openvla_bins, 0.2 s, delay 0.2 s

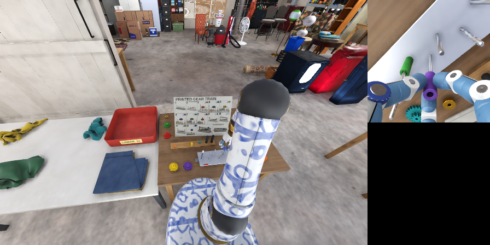R 269 156 764, 3 66 75, -39 -68 62, 10, tips 0 -11 147, 12 7 146, -12 7 147. Base. Camera 779, 0 -68 -73

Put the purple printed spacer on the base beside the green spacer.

128 140 141 128 128 128 0 128 130 127 126 128 127 130 127 127 128 128 128
